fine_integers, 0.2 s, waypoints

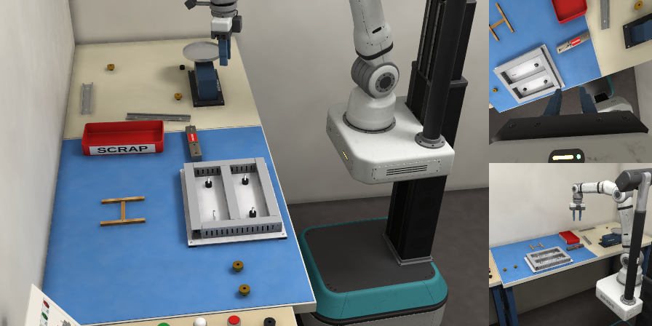R 533 100 1147, -1 5 -100, -36 -93 -4, 34. Base. Camera 821 1727 1959, -17 -80 -57, -98 20 0
53268,9963,114706,-30426,5590,345,3362,0,0,0

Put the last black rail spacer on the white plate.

54066,3378,116485,-30914,1840,300,3362,9,-2,1
